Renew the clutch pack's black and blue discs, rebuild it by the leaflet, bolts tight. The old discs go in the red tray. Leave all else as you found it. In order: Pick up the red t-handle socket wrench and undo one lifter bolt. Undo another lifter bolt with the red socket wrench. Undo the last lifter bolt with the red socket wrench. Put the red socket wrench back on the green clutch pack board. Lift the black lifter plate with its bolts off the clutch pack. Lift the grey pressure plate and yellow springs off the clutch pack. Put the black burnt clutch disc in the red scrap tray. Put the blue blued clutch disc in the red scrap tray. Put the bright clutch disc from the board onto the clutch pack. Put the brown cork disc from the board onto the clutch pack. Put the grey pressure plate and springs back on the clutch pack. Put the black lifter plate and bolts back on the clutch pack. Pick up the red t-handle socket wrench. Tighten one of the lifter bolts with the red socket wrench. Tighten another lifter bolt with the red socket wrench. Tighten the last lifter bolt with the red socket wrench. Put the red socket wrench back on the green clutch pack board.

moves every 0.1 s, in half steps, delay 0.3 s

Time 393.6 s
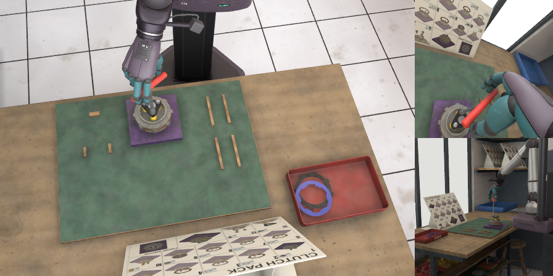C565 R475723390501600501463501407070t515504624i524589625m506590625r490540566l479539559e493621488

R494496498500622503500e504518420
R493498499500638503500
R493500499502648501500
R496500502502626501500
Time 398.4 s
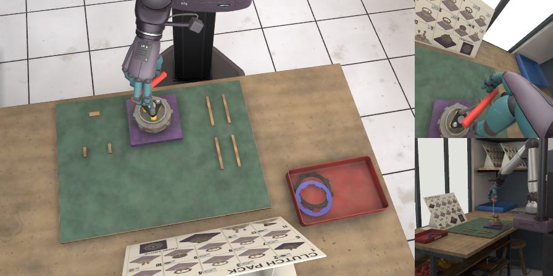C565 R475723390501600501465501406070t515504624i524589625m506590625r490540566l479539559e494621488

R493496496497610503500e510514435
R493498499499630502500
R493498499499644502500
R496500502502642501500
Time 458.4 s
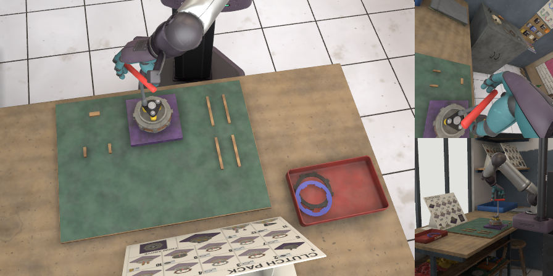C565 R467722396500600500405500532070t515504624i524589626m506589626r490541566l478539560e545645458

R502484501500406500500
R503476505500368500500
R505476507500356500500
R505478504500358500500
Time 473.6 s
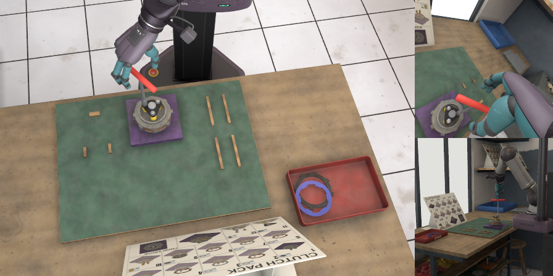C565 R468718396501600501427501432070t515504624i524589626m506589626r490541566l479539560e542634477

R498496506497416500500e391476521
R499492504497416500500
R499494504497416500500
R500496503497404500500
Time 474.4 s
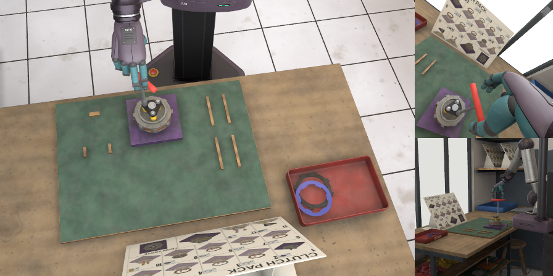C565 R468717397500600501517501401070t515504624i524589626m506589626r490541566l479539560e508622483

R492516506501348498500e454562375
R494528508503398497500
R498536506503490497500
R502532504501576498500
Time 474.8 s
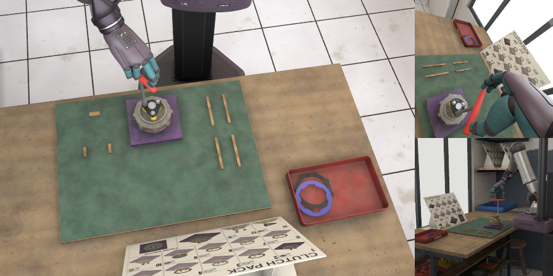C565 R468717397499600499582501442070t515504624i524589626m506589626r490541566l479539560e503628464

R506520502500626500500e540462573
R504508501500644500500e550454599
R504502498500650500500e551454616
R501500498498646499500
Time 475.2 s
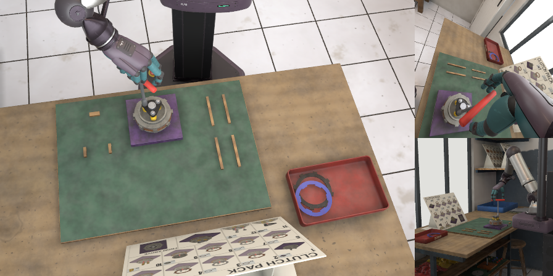C565 R467722398500600500593500465070t515504624i524589626m506590626r490541566l479539560e500632456

R500500500498632499500
R500500500498618499500e536482582
R498500499499610502500
R498500496499604502500e607520506
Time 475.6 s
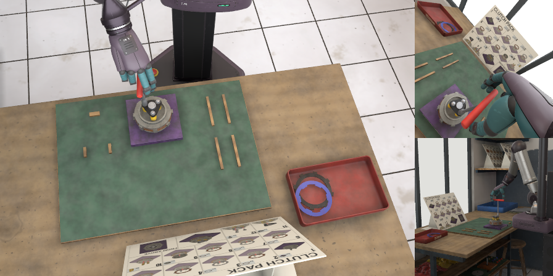C565 R468723397500600501530501405070t515504624i524589626m507590626r490541566l479539560e509623477

R500496494497602503500e654548472
R498494493497604503500e683578450
R498490493497606503500e686602440
R495492496497610503500e669620433
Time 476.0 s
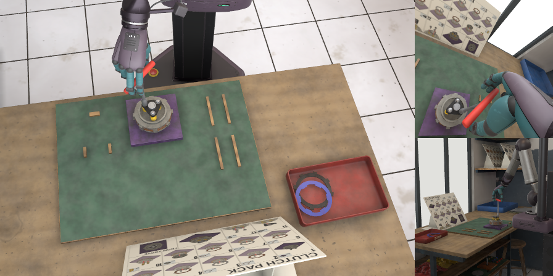C565 R468724397501600501476502403070t515504624i524589626m507590626r490541566l479539560e516623482

R494494498500616503500e653646417
R493496499500622503500
R493498499500630503500
R492500501502638501500
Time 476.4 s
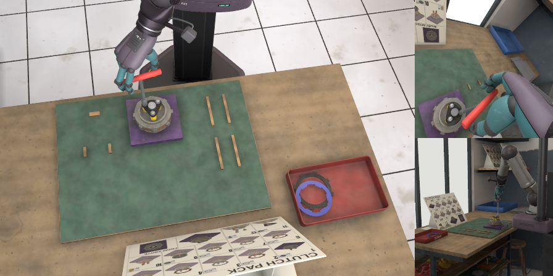C565 R468723396501600500426501433070t515504624i524589626m506590626r490541566l479539560e545637473

R493500502502620501500
R495500503500580500500
R496500505
hold
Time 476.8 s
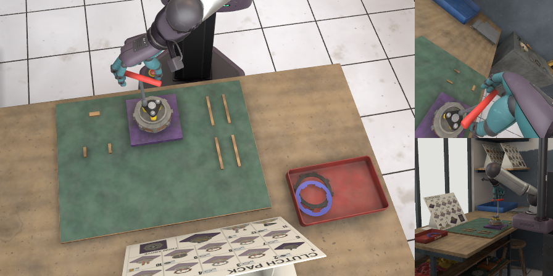C565 R467723396500600499400500498070t515504624i524589626m506590626r490541566l479539560e562664456

hold
hold
R499492502501452498500
R502484501501406498500e504412582
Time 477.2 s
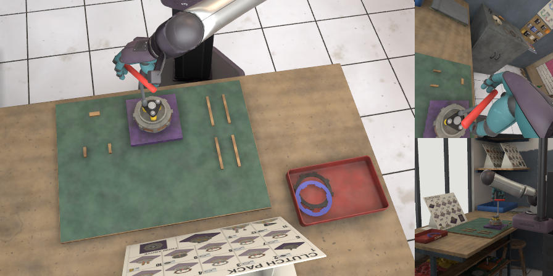C565 R467723396500600499405500532070t515504624i524589626m506590626r490541566l479539560e561672448

R503478503500376500500e484368612
R503476505499370502500e447342622
R502480504499372502500e400326625
R502482504499376502500e370338615
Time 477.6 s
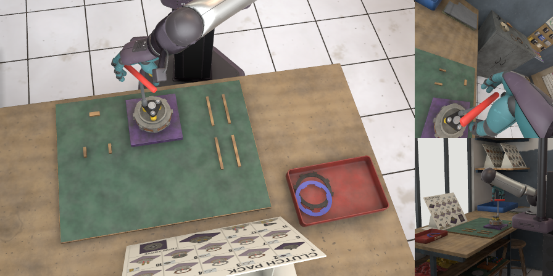C565 R467722395501600500401501512070t515504624i524589626m506590626r490541566l479539560e562667453

R502484504499382502500e350362601
R500488506497392503500e347392583
R499494507497402500500e335412573
R498498506497410500500
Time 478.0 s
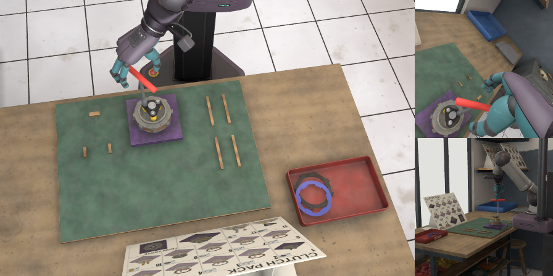C565 R468718396501600501417501444070t515504624i524589626m506590626r490541566l479539560e549640472

R498498506497412500500
R499494504497414500500
R499492504497414500500
R500494506497410500500e471506450
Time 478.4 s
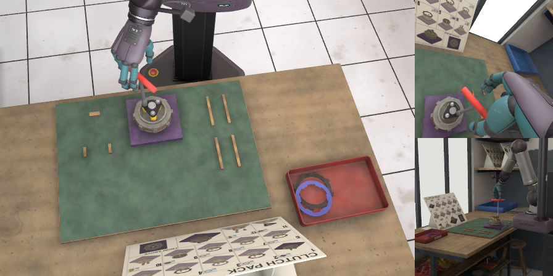C565 R468718397501600501468501405070t515504624i524589626m506590626r490541566l479539560e517623486

R499496504497392500500
R499498504497372500500
R496500505498358499500
R493502505500350497500e457552365
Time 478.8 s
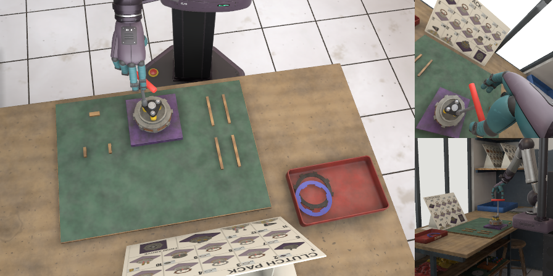C565 R468717397500600501510501400070t515504624i524589626m506590626r490541566l479539560e509622484

R492512506501348498500e453560369
R492522506503364497500e459560387
R498532506503444497500e479534441
R500536506503534497500e506500500
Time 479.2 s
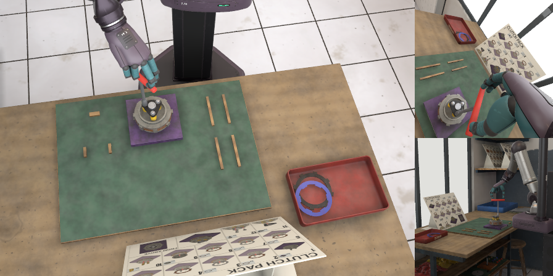C565 R468717397498600500575501434070t515504624i524589626m506590626r490541566l479539560e504627466

R505526504501606498500e532470553
R504514501500638500500e546456588
R503504500500650500500e551452611
R501502498498650499500
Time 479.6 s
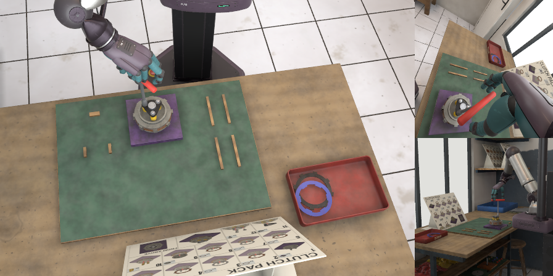C565 R467721398500600500596500472070t515504624i524589626m506590626r490541566l479539560e500633454

R500500500498640499500
R500498500497626500500e536476598
R498500499499616502500
R500500497499610502500e593512523
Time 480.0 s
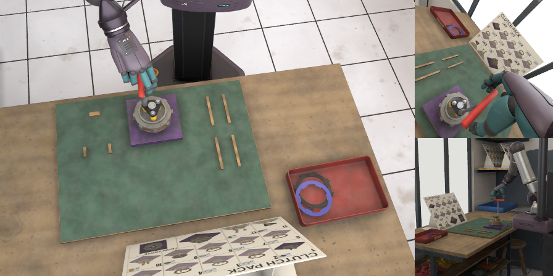C565 R468723397500600501548501412070t515504624i524589626m506590626r490541566l479539560e508626469

R498498496499606502500
R498494493497606503500e678572456
R498492493497608503500e688600444
R498492493497610503500e673618437
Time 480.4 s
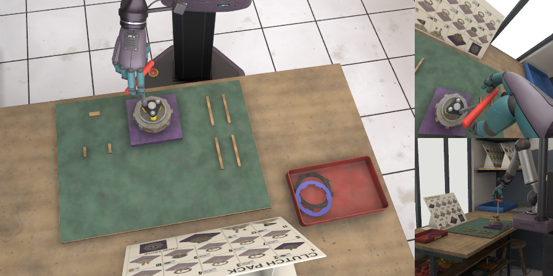C565 R468724397501600501474502404070t515504624i524589626m507590626r490541566l479539560e521625480

R495494496500614503500e655640424
R493496499500616503500
R492496501500622503500
R492498501500632503500
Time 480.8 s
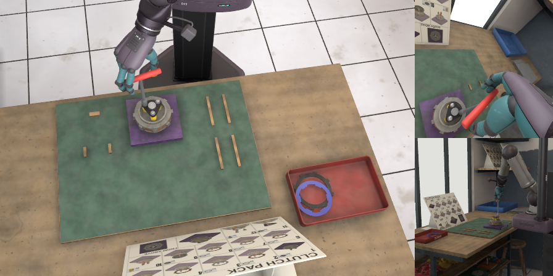C565 R468723396501600500429501430070t515504624i524589626m506590626r490541566l479539560e544636473

R493500502502632501500
R493502502502598501500
R495500503
hold
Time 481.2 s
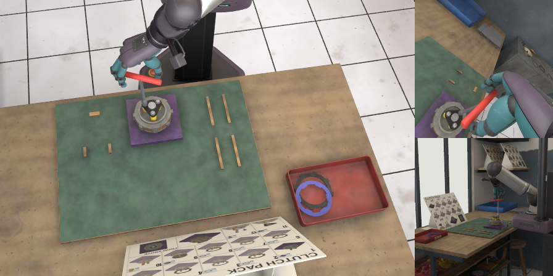C565 R467723396500600499401500490070t515504624i524589626m506590626r490541566l479539560e562662458

hold
hold
R499500502500492497500
R499492502500452497500e510464537
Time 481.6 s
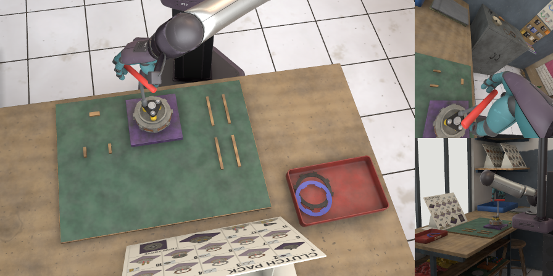C565 R467723396499600500405499532070t515504624i524589626m506590626r490541566l479539560e561674448

R502484501498408499500e508414580
R502478504500380500500
R503478505499372502500
R503480505499374502500
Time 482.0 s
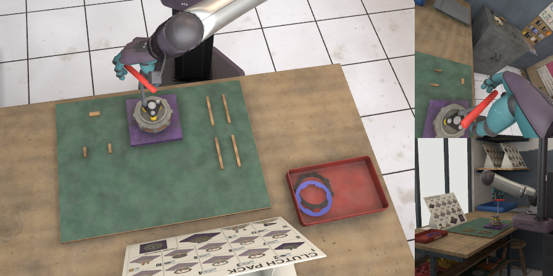C565 R467723396500600500403500525070t515504624i524589626m506590626r490541566l479539560e562672449

R502482504499378502500e372336615
R503484505499382502500e354362599
R500488506499390502500e348390581
R499494507499398502500e330408574
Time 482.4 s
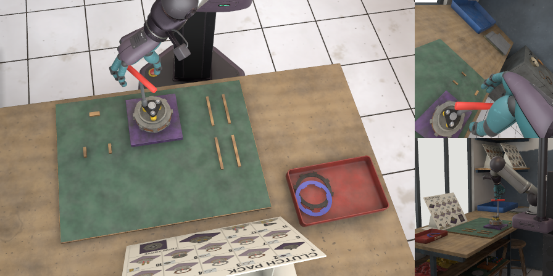C565 R468719396501600501413501451070t515504624i524589626m506590626r490541566l479539560e550641472

R498498506497404500500
R498498506497408500500e345452545
R498492506496412499500
R499492504496412502500
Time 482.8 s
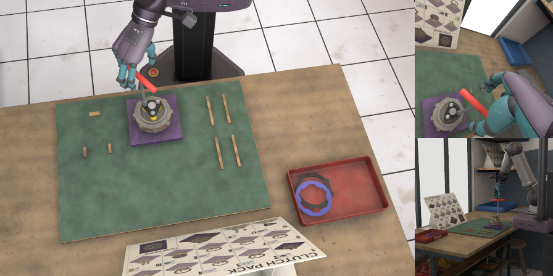C565 R468718397500600502457502410070t515504624i524589626m506590626r490541566l479539560e523625484

R499494504497406500500
R499496504497388500500e480520405
R496498505498370499500
R496500505498356499500
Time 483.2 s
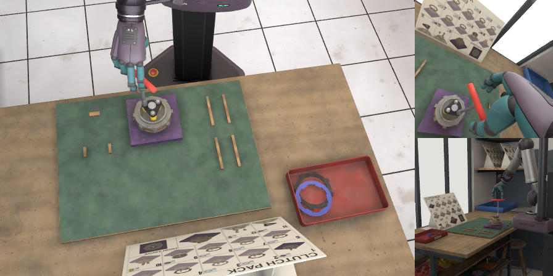C565 R468717397500600501500501400070t515504624i524589626m506590626r490541566l479539560e510622486

R493504505500350497500
R492514506500348497500e450562372
R492524506503376497500
R498534506503462497500
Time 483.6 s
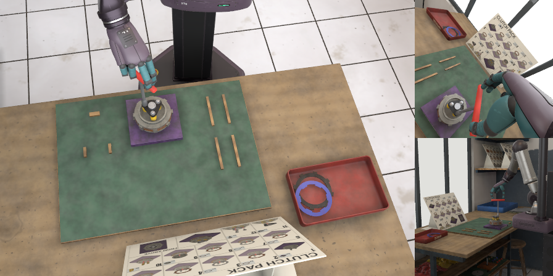C565 R468717397498600500571501429070t515504624i524589626m506590626r490541566l479539560e504627465

R502534504503552497500
R505524504501614498500e537466562
R506512502500640500500e551454592
R504504498500650500500e555452612
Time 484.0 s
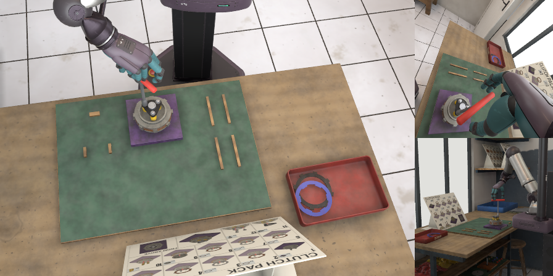C565 R467720397500600499598500479070t515504624i524589626m506590626r490541566l479539560e500633453

R503500497500648500500
R500498500498638499500
R500498500497624500500e541478592
R498500499499614502500
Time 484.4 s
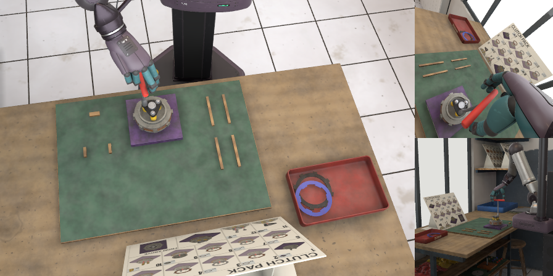C565 R468723397500600500562501422070t515504624i524589626m506590626r490541566l479539560e506627465

R498500496499610502500e608520512
R497498495499608502500
R497494495497606503500e691588449
R500492494497608503500e692612439
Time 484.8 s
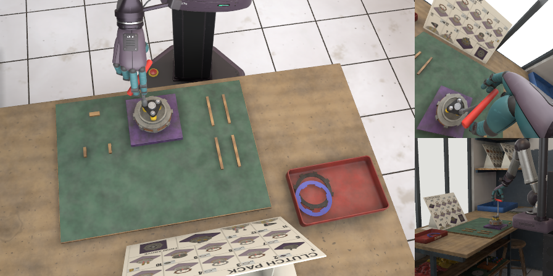C565 R468723397501600501494501400070t515504624i524589626m506590626r490541566l479539560e513623481

R498492496497610503500e673632434
R494494498500614503500e652658419
R491496498500618503500
R493498499500624503500
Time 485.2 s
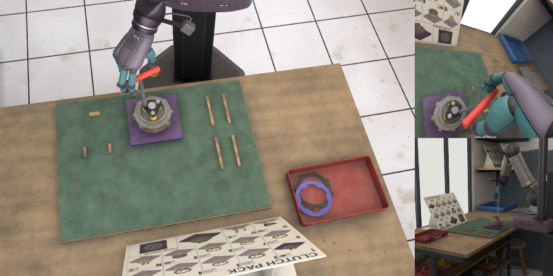C565 R468724396502600501438501422070t515504624i524589626m506590626r490541566l479539560e540634474

R492498501502634501500
R493500502502626501500
R492500504502588501500
hold
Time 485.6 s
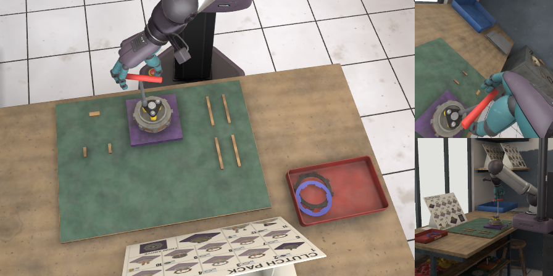C565 R468723396501600500403501475070t515504624i524589626m507590626r490541566l479539560e562660460

R496500505500518500500t501501500
hold
R499500502
Rt502502500
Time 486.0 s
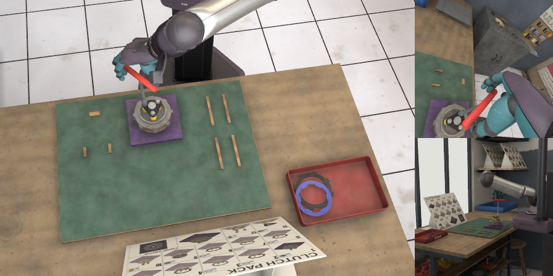C565 R467723396499600500404499530071t514503624i524589626m507590626r490541566l479539560e562676447

R499498502501496498500i500499499m499499499
R499492502501462498500t501507500i500498500m499497499l500500499e511472530
R502484501498416499500t501514500i499494500m499493499r500500497l501500497e515426570
R503478503498384499500t501514500i499493501m500493500
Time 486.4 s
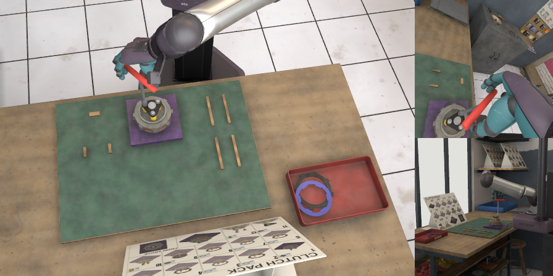C565 R467723396499600500405500532071t514504624i524589626m507590626r490541566l479539560e562677447

R503478505499372502500t500496500i500501500m500502501r500500501l500500501
R503480505499374502500t500490500r500500502l500500502
R502484504499392502500e403342606
R500490503499430502500e424398569
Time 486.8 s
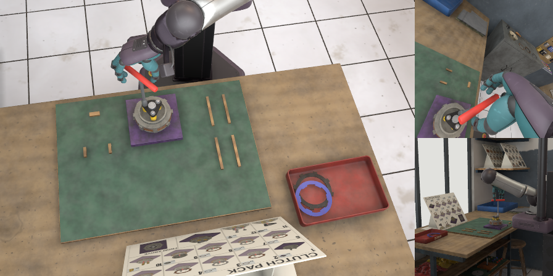C565 R467721396501600500400501497053t515515624i523584626m506584625r490541564l479539558e563667455

Re460454535
R500498503499488502500
hold
R497498503
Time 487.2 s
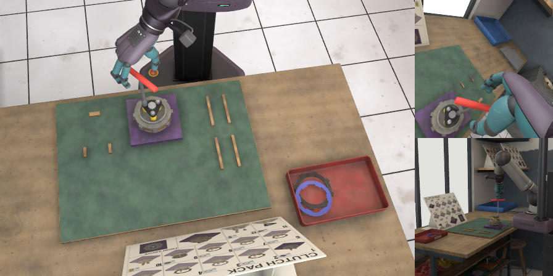C565 R468718396501600500422501438067t515506624i524588625m506588626r490541566l479539560e549640473

hold
R497498503500496500500
R499494502500470500500
R499490502500440500500
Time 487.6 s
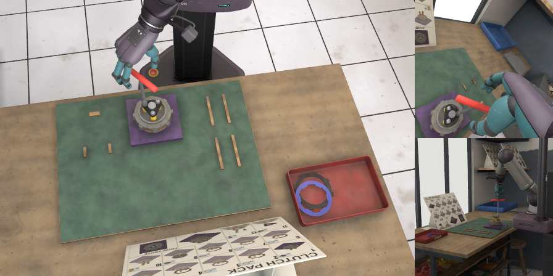C565 R468718396500600500424500436067t515506624i524588625m506588626r490541566l479539560e549640474

R497492503500420500500e344404570
R496496505498414499500e327416569
R499498504498414499500e340442554
R499496504498414499500
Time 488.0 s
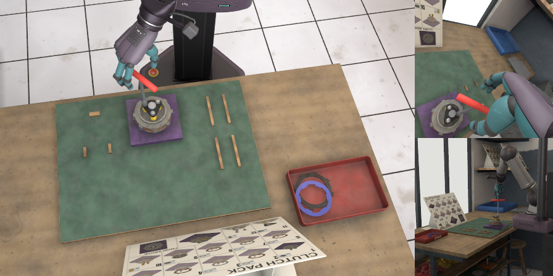C565 R468718396500600500433500426067t515506624i524588625m506588626r490541566l479539560e541634477

R499492504497412500500
R499492504497410500500e448498475
R499494504497406500500e475508443
R499498504497388500500
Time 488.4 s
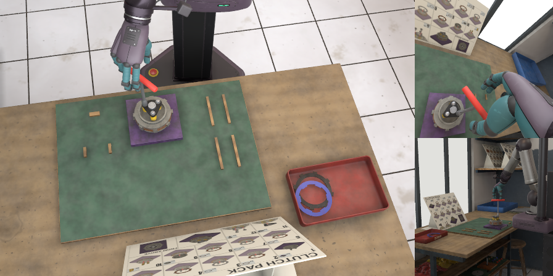C565 R468718396501600501475501403067t515506624i524588625m506588626r490541566l479539560e515622486

R496500505498370499500
R495500506498356499500e463544367
R493504505500350497500e456554366
R494512508500348497500e452560374
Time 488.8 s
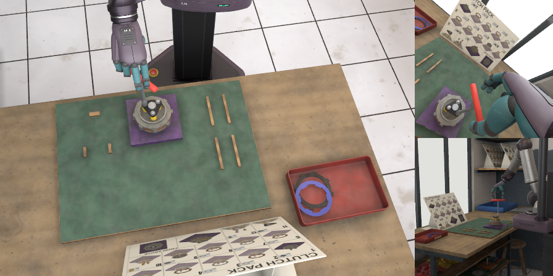C565 R468717397499600501528501404067t515506624i524588625m506588626r490541566l479539560e508623480

R492522506503360497500e456562390
R495530506503402497500
R496534505
R499536504501488498500
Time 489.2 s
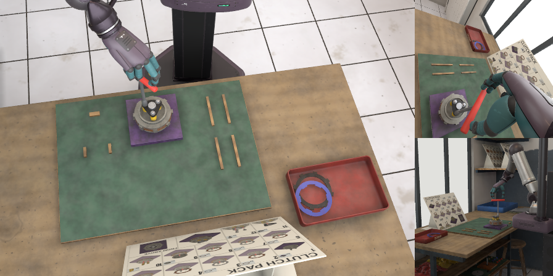C565 R467717397499600499589501455067t515506624i524588625m506588626r490541566l479539560e502630460

R500532503500514500500
R502524504500542500500
R503512503500558500500
R502502504500548500500
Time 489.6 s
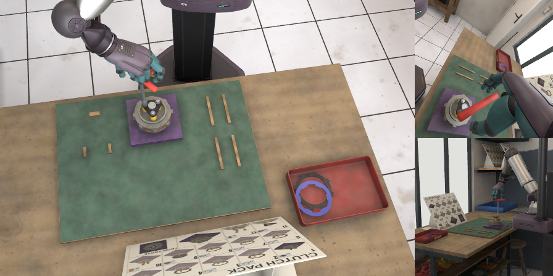C565 R467722398500600500600500495067t515506624i524588625m506588626r490541566l479539560e498636450

R500498503500528500500
hold
R500498500500504500500
hold
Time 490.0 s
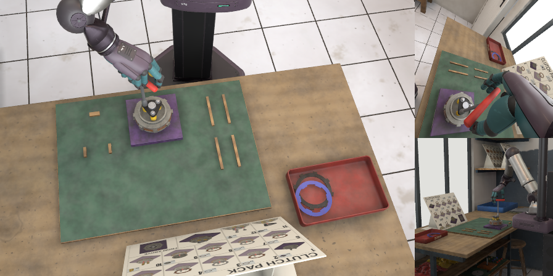C565 R467725398500600500596500471067t515505624i524588625m506589626r490541566l479539560e499634453

hold
Rm500500499
hold
Rm500499499
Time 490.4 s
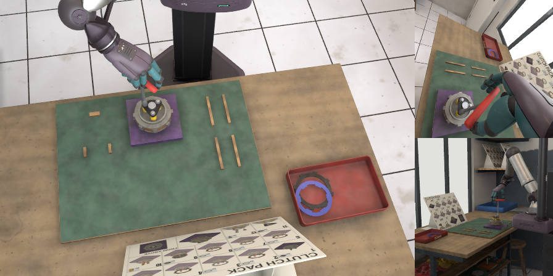C565 R467725398500600500594500466068t514505624i524588625m506589625r490541566l479539560e499633454

hold
R502498501
Rt502501501
Rm500500501
R500498503
hold
Rm499500500
R500498503500512500500t501502500e509498502
R502498501500530500500
R502498501500546500500m499499500
R502500501500556500500
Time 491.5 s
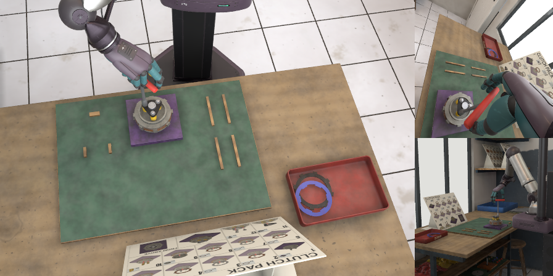C565 R467725398500600500594500466068t515505625i524588625m507589626r490541566l479539560e499633454

R502498501500560500500t502502499
R502498501500560500500
R502498501500560500500e524480543
R500498500500560500500
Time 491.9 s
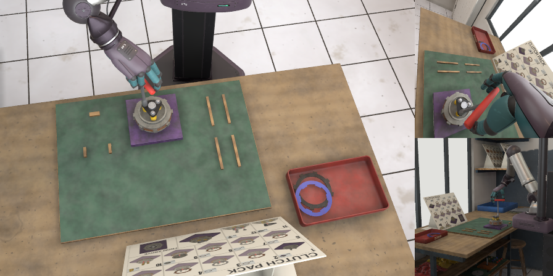C565 R468725398500600500585500448068t514505625i524588625m506589625r490541566l479539560e502631457

R500498500499560502500
R501498498499560502500t503501501
R500498500499560502500t504501501
R500498500500562500500
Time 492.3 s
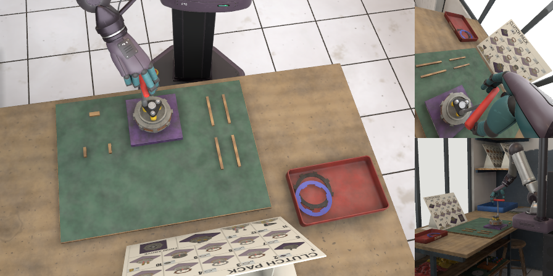C565 R468725397500600501564500423067t514506624i524588625m507589625r490541566l479539560e505628464

R500498500500562500500t505502501e523486548
R500498500500562500500t506503501
R501498498499562502500
R498498499499562502500t508504500m497499499
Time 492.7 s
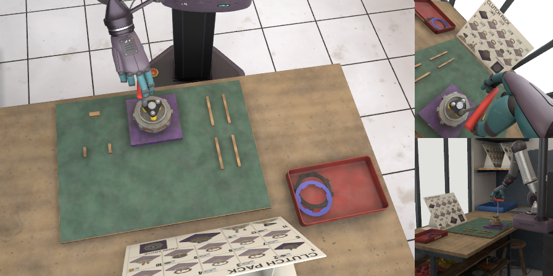C565 R468725397500600500531500405069t512504624i524588625m507589625r490541566l479539560e509624474

R498498499499554502500
R498498499499542502500t510504500
R498498499500532500500m496498500
R498498499500526500500t511504501
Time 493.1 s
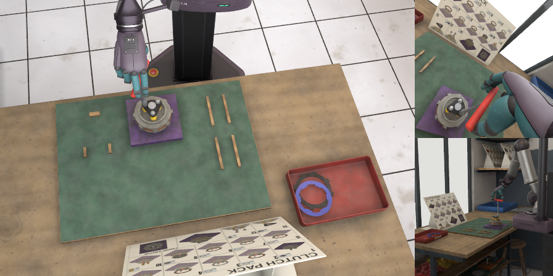C565 R468725397500600500499500400069t512504624i524588625m508589625r490541566l479539560e512623480

R498498499500526500500
R497498500500526500500t512504501m496498500
R497500500500524500500t513505501
R497500500500524500500
